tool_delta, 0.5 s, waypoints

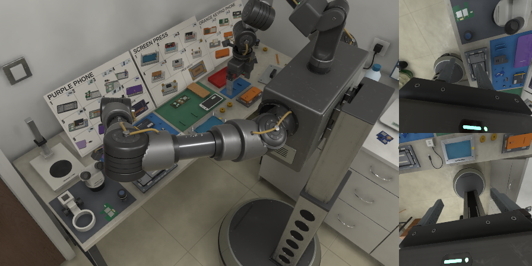R 150 814 963, 0 100 0, 62 0 78, 110. L -247 957 674, 1 100 0, -32 0 95, 47. Base. Camera 1967, 0 75 66, 100 0 0

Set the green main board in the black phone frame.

R500500500 L607465629500501441500 B500500500
